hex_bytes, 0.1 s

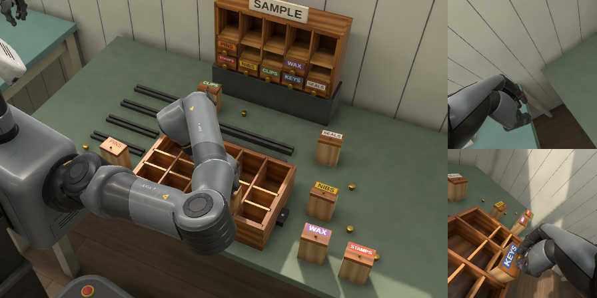R -2 983 793, 3 100 -2, 90 -3 -44, 7, tips 17 36 123, 25 59 124, 6 59 124, -14 43 56. L -661 898 1405, 0 100 0, -34 0 -94, 20, tips 17 -29 124, 25 -65 125, 6 -65 124, -13 -40 66. Base. Camera 1164, 0 73 68, 100 0 0

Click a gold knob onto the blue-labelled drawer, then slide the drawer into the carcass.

8027FD894800800800FFF800800800800800800800800800800800800800800800800800800C9F800800800800800800800800800800800800800800800
